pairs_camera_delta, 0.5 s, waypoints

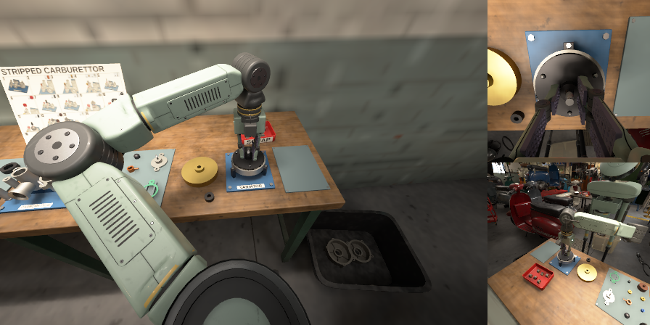R 15 -33 575, 0 69 72, 100 -5 5, 26. Base. Head -5 46. Camera 483, 0 -69 -72

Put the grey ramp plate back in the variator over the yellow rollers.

position x=+0 y=+1 z=+2 grip=+10 | base forward=+0 left=+0 turn_left=+0.0
